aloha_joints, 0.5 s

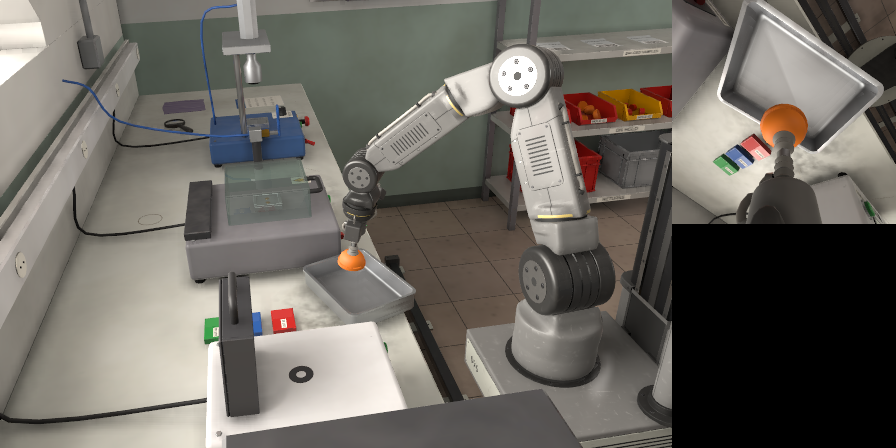R joints 85 21 43 117 -22 40 -93, 360 -318 128, 12 -11 -99, -89 42 -15, 0. Torso joints 499. Camera 557 793 791, -13 -88 -47, -99 16 -3
[1.477, 0.363, 0.750, 2.048, -0.381, 0.691, -1.629, 0.00, 0.499]

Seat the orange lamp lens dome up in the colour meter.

[1.471, 0.087, 0.901, 2.162, -0.126, 0.652, -1.623, 0.00, 0.499]
